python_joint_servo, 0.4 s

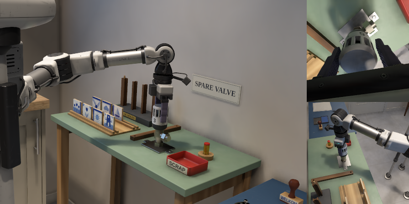R joints -22 96 81 82 -95 -100 167, 785 -196 121, 0 -1 -100, -75 -66 1, 68. Torso joints 606. Camera -400 -751 521, 87 43 -26, 46 -89 6
arm.servo_j([-0.378, 1.675, 1.412, 1.434, -1.661, -1.738, 2.917])
arm.gripper.move(0.068)
torso.move(0.606)

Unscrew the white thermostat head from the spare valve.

arm.servo_j([-0.378, 1.675, 1.411, 1.436, -1.660, -1.738, 2.912])
arm.gripper.move(0.047)
